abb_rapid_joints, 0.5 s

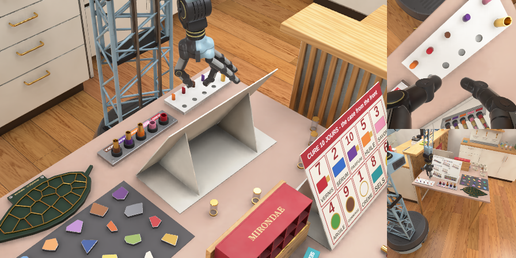R joints 29 54 3 131 -9 -6 -68, 463 -177 946, 5 5 -100, 64 77 7, 31, tips 0 -29 176, 30 125 157, 0 26 178, -30 124 157. Torso joints 788. Base. Camera 1418 -1150 1982, -52 52 -68, 69 72 2
MoveAbsJ [29.0,54.2,3.1,130.8,-9.2,-6.3,-68.4], vmax, fine, tool0;
g_MoveTo 31.2;
Set_thumb [0.0,-28.9,175.9];
Set_index [30.3,124.6,156.8];
Set_middle [0.0,25.6,178.2];
Set_ring [-30.3,124.4,157.0];
Set_torso [787.8];
Set_base [0.0,0.0,0.0];

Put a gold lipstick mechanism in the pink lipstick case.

MoveAbsJ [13.4,56.6,4.8,136.5,3.5,-14.9,-64.2], vmax, fine, tool0;
g_MoveTo 31.5;
Set_thumb [0.0,-28.5,175.8];
Set_index [30.3,124.3,157.1];
Set_middle [0.0,25.8,178.6];
Set_ring [-30.3,124.7,156.7];
